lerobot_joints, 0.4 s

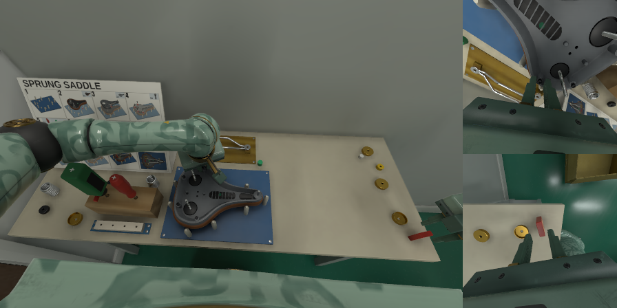R joints 85 93 -119 106 -118 61 -103, 282 -516 67, 0 0 -100, -97 -23 0, 32. L joints 67 28 -90 106 82 -104 138, 427 108 84, 20 9 -98, -43 90 -1, 16. Torso joints 379. Base. Camera 123 4 615, 56 4 -83, 6 -100 0
{"right_j1.pos": 85.3, "right_j2.pos": 93.2, "right_j3.pos": -119.4, "right_j4.pos": 106.1, "right_j5.pos": -118.3, "right_j6.pos": 61.0, "right_j7.pos": -103.2, "right_grip.pos": 29, "left_j1.pos": 66.5, "left_j2.pos": 28.4, "left_j3.pos": -90.4, "left_j4.pos": 105.5, "left_j5.pos": 82.5, "left_j6.pos": -104.5, "left_j7.pos": 138.2, "left_grip.pos": 15, "t1.pos": 379.1, "forward.pos": 0.0, "left.pos": 0.0, "turn_left.pos": 0.0}

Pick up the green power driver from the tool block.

{"right_j1.pos": 85.3, "right_j2.pos": 93.2, "right_j3.pos": -119.4, "right_j4.pos": 106.1, "right_j5.pos": -118.4, "right_j6.pos": 61.0, "right_j7.pos": -103.2, "right_grip.pos": 29, "left_j1.pos": 73.3, "left_j2.pos": 30.3, "left_j3.pos": -89.2, "left_j4.pos": 111.8, "left_j5.pos": 92.4, "left_j6.pos": -110.6, "left_j7.pos": 142.8, "left_grip.pos": 56, "t1.pos": 379.2, "forward.pos": 0.3, "left.pos": 0.2, "turn_left.pos": 0.0}
